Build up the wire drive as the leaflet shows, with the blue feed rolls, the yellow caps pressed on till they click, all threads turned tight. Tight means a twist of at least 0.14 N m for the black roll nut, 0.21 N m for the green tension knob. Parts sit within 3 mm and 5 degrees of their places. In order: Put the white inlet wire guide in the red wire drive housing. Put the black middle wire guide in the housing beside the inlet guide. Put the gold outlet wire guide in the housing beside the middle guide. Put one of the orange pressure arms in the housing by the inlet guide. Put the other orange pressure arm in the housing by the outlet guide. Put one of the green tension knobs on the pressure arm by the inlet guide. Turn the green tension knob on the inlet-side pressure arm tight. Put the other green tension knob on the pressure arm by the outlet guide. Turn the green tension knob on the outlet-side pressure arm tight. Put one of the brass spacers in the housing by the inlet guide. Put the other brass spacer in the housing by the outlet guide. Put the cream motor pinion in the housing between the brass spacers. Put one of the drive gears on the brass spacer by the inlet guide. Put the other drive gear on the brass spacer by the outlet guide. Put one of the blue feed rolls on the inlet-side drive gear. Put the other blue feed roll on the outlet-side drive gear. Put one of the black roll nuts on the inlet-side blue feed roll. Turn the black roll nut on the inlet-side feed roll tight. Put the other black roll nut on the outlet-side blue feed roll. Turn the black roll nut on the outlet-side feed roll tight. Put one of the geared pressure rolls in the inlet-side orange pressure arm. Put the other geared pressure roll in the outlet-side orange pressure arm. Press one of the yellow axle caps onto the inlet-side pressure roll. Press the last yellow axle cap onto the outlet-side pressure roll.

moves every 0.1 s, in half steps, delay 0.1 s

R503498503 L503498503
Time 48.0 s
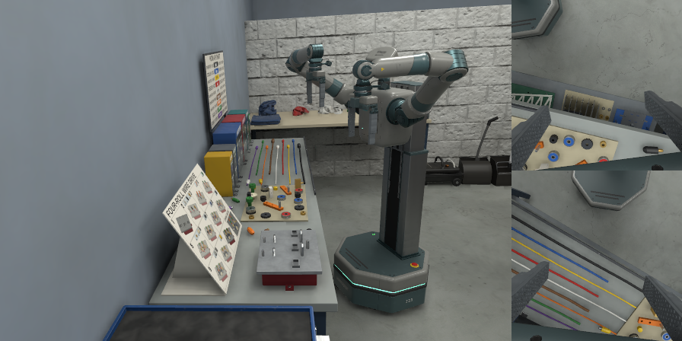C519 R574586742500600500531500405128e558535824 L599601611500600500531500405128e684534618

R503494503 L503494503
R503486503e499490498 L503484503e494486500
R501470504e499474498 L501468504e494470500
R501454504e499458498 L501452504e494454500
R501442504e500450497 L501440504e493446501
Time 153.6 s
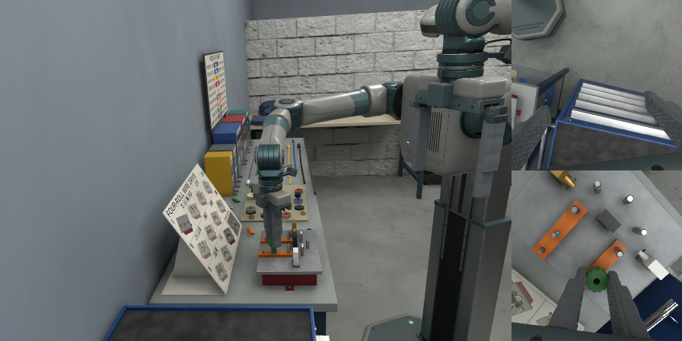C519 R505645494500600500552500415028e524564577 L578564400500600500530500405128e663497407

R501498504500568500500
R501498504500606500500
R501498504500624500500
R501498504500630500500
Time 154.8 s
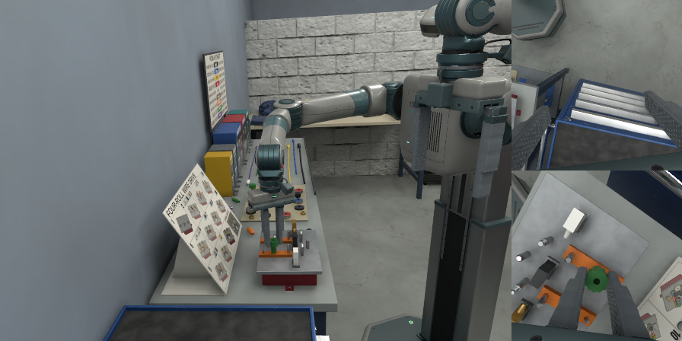C519 R504645494500600500401500483028e524564577 L578564400500600500530500405128e663497407

R501498504500630500500
R501498504500632500500
R501498504500632500500
R501498504500632500500
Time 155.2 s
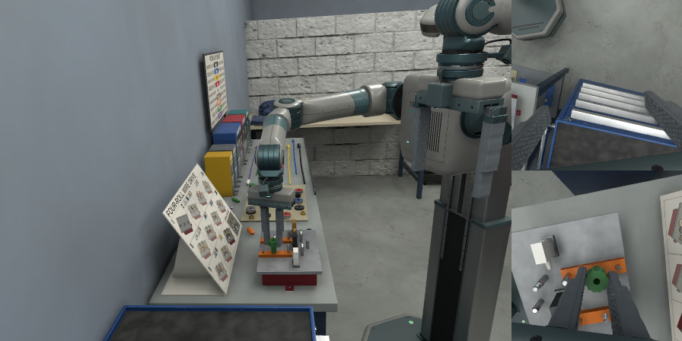C519 R504645494500600500418500557028e524564577 L578564400500600500530500405128e663497407

R501498504500632500500
R501498504500630500500e502494490
R501498504500630500500
R501498504500630500500
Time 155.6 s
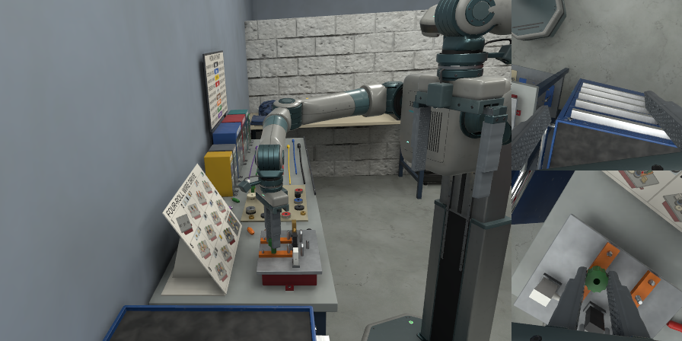C519 R504645494500600500480500598028e524563577 L578564400500600500530500405128e663497407

R501498504500632500500
R503498503500632500500
R503498503500632500500
R503498503500630500500
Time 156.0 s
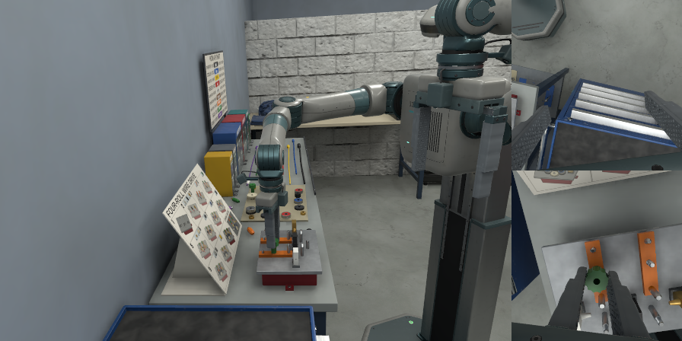C519 R504645494500600500555500584028e524562576 L578564400500600500530500405128e663497407

R503498503500630500500
R503498503500604500500
R501498504500564500500
hold
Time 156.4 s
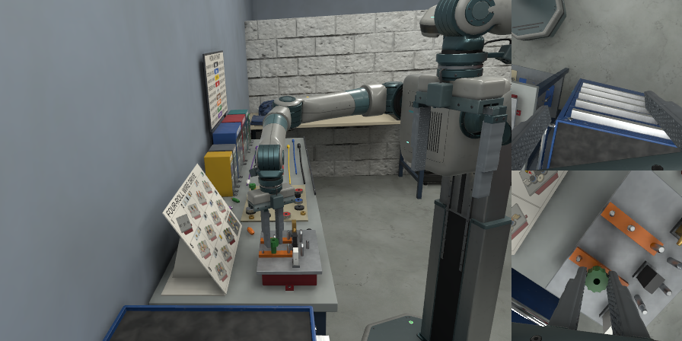C519 R504645495500600500596500529028e524562576 L578564400500600500530500405128e663497407

hold
hold
hold
R503498503500500500510
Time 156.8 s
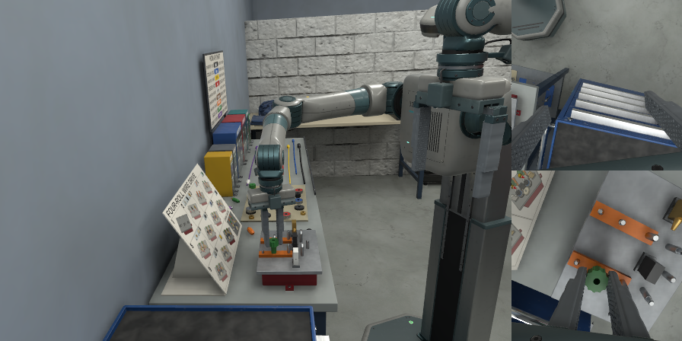C519 R504645495500600500597500523028e524562576 L578564400500600500530500405128e663497407

R503498503500500500508
hold
hold
R501498502500490500500
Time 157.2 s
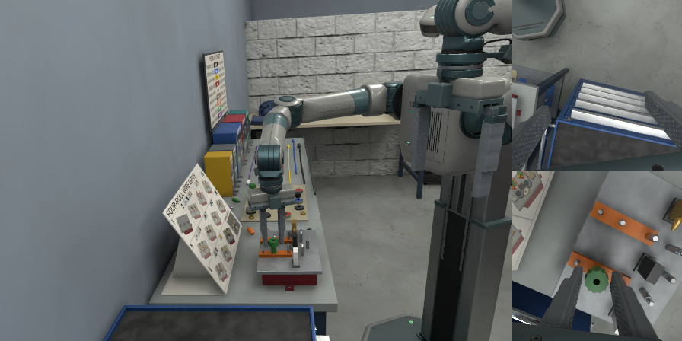C519 R504645495500600500597500523038e524562576 L578564400500600500530500405128e663497407

R501498502500450500500
R503498503500408500500
R501498504500378500500
R501496504498368501500
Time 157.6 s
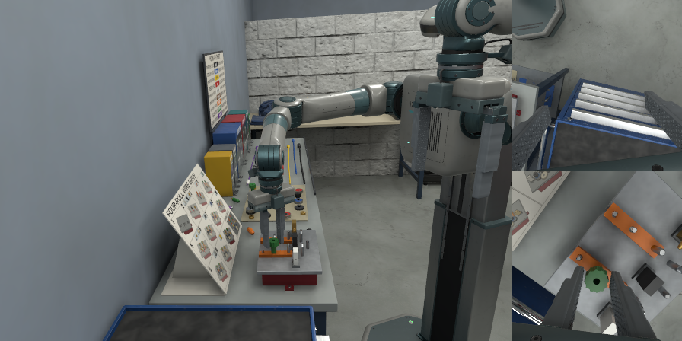C519 R505645495500600501579500561036e524562576 L578564400500600500530500405128e663497407

R500496503498364501500
R501498502500364500500
R501498502500364500500
R504498502500364500500
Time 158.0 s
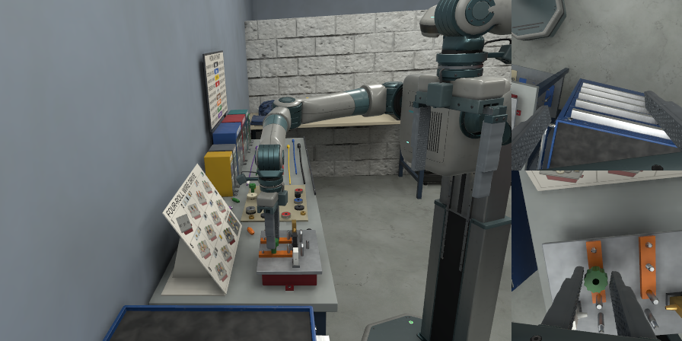C519 R504645495500600500511500599036e524563576 L578564400500600500530500405128e663497407

R503498503500362500500
R503498503500362500500
R501498504500364500500
R503498503500364500500
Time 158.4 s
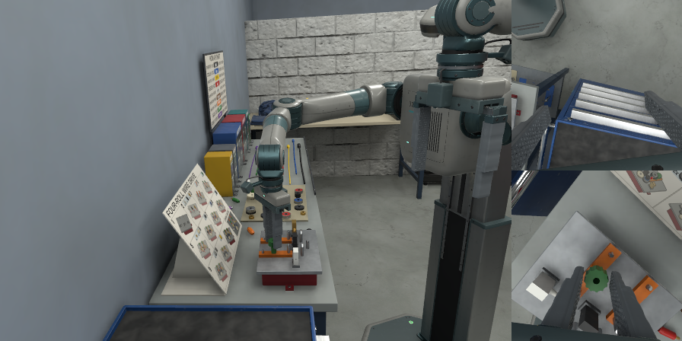C519 R504645495500600500436500577036e524564577 L578564400500600500530500405128e663497407

R503498503500364500500
R503498503500364500500
R501498502500364500500
R500498503500364500500
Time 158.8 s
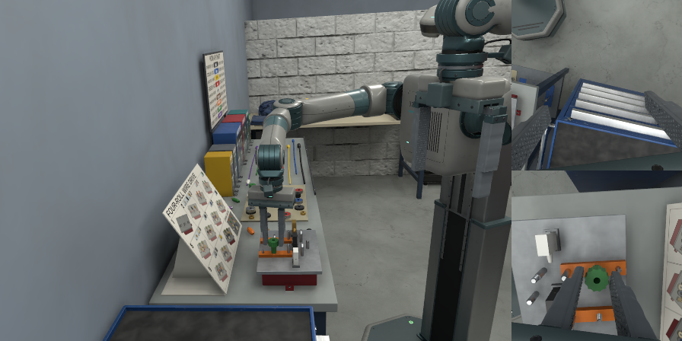C519 R505645495500600500400500507036e524564577 L578564400500600500530500405128e663497407

R501498502500362500500
R503498503500362500500
R503498503500364500500
R503498503500364500500
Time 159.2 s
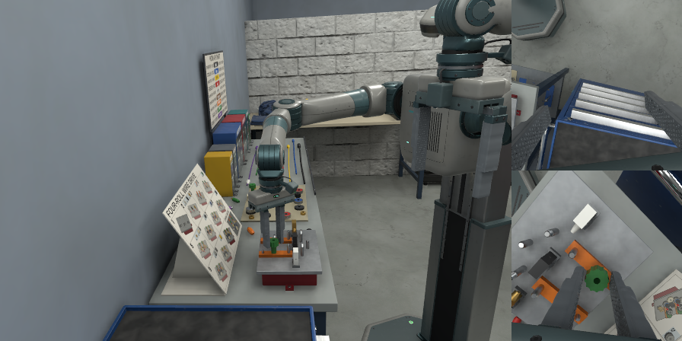C519 R504645495500600500426500433036e524565577 L578564400500600500530500405128e663497407

R501498502500364500500
R501498502500364500500
R501498504500364500500
R501498504500364500500
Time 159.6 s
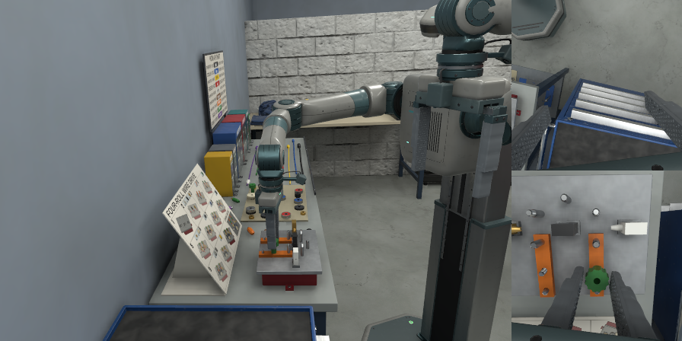C519 R504645494500600500497500400036e524565577 L578564400500600500530500405128e663497407

R501498504500364500500
R503498503500372500500
R501498502500412500500
R501498502500454500500
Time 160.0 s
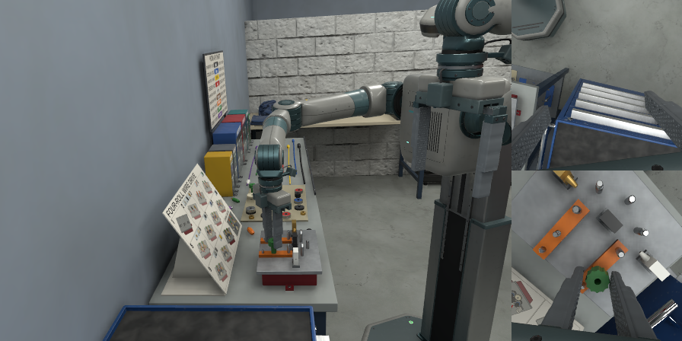C519 R504645495500600500564500423036e524565577 L578564400500600500530500405128e663497407

hold
hold
hold
R503496503500500500464
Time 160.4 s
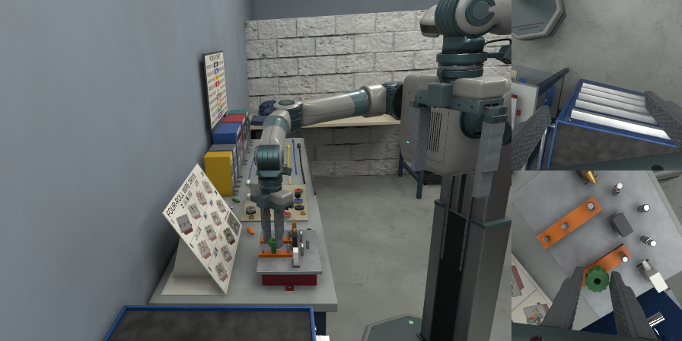C519 R504645495500600500569500428036e524565577 L578564400500600500530500405128e663497407

hold
hold
hold
R501496504500510500500
R501496504500548500500
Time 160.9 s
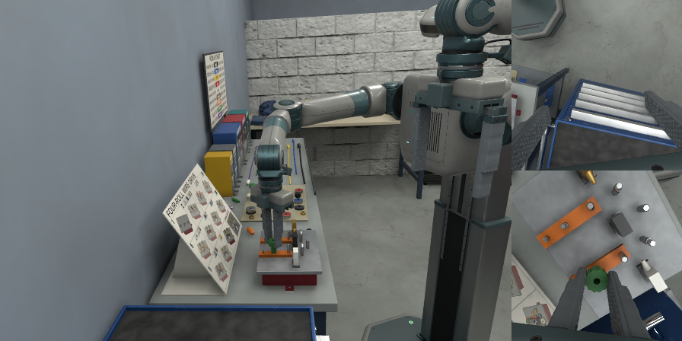C519 R504645494500600500569500428028e524565577 L578564400500600500530500405128e663497407

R501496504500590500500e502496493
R501496504500620500500
R501498504500630500500
R501496504500632500500
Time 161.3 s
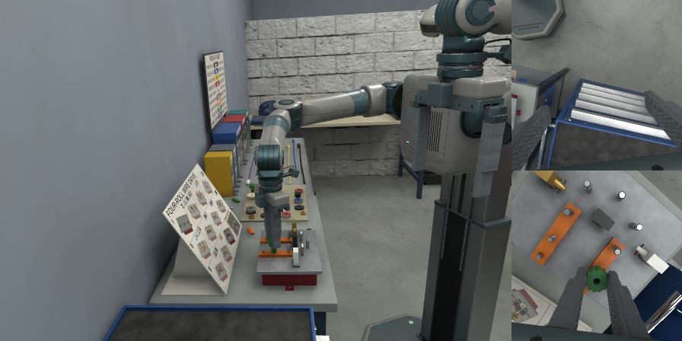C519 R504645494500600500525500403028e524565577 L578564400500600500530500405128e663497406

R501496504500632500500
R501496504500634500500
R501496504500634500500
R501496504500634500500
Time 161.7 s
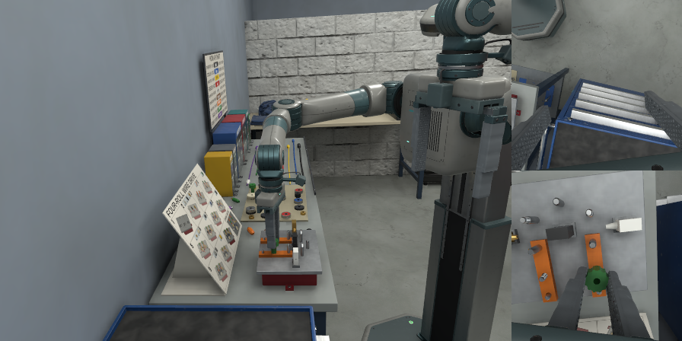C519 R504645494500600500449500414028e524565577 L578564400500600500530500405128e663497406

R501496504500632500500
R501496504500632500500e502496493
R501496504500634500500
R501496504500634500500
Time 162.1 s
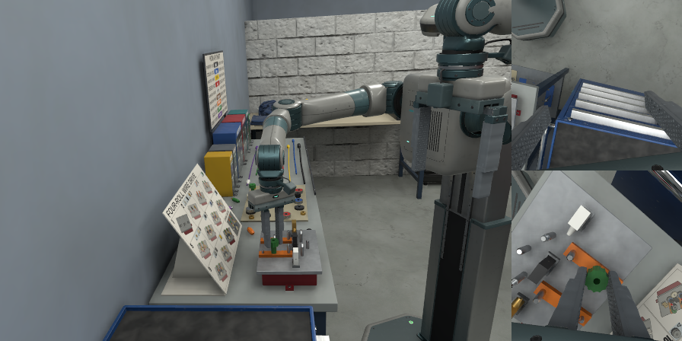C519 R504645494500600500403500474028e524564577 L578564400500600500530500405128e663497407

R501496504500634500500
R501496504500632500500
R501496504500632500500
R501496504500632500500
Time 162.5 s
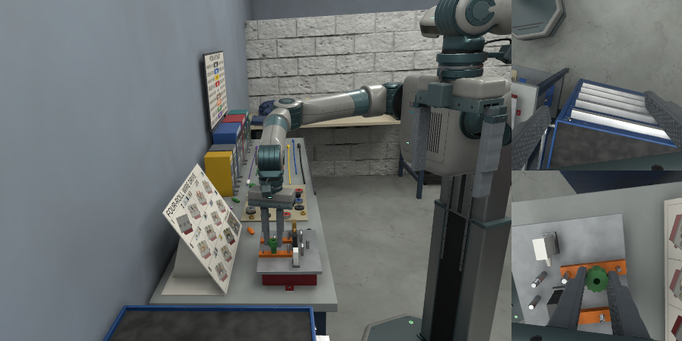C519 R504645494500600500414500550028e524564577 L578564400500600500530500405128e663497407

R501496504500634500500
R501496504500634500500
R501496504500634500500
R501498504500634500500e503492495
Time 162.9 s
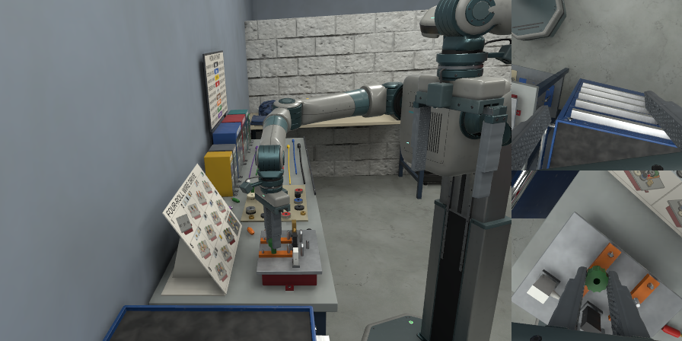C519 R504645494500600500474500597028e524564577 L578564400500600500530500405128e663497407

R501498504500634500500
R501496504500634500500
R501496504500628500500
R501496504500610500500
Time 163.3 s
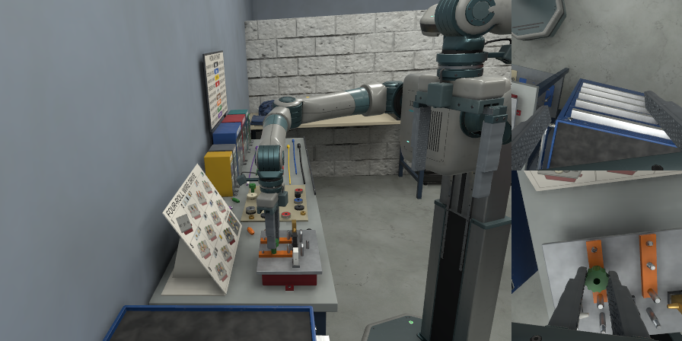C519 R504645494500600500550500586028e524562576 L578564400500600500530500405128e663497406

R501496504498588501500
R501496504498566501500
R501496504500548500500
R501496504500530500500
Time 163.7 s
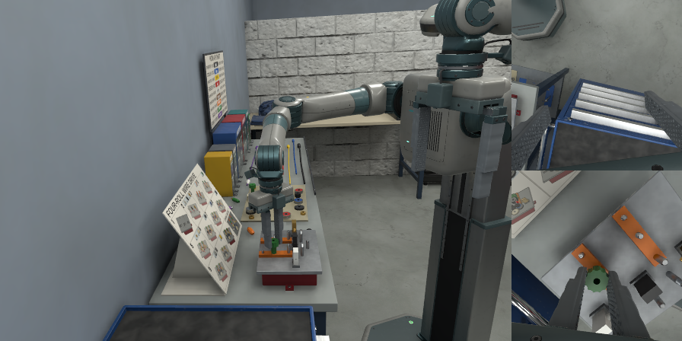C519 R504645494500600500586500552028e524562576 L578564400500600500530500405128e663497406

hold
hold
hold
R501496504500502500512
